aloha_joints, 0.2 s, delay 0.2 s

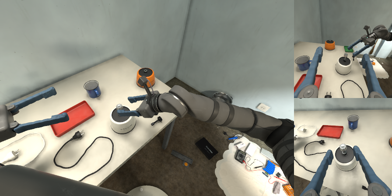R joints 62 22 -78 121 -148 61 7, 413 173 179, 21 79 -58, 97 -26 0, 65. L joints -20 15 70 140 -102 106 -73, 299 364 288, 77 -62 -16, -63 -78 -3, 124. Camera 96 16 624, 64 14 -75, 21 -98 0
[-0.350, 0.268, 1.216, 2.449, -1.777, 1.852, -1.276, 1.00, 1.075, 0.385, -1.356, 2.116, -2.585, 1.065, 0.120, 0.53]

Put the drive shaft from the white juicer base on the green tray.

[-0.350, 0.268, 1.216, 2.449, -1.776, 1.852, -1.276, 1.00, 1.046, 0.282, -1.392, 1.984, -2.625, 1.031, 0.109, 0.53]
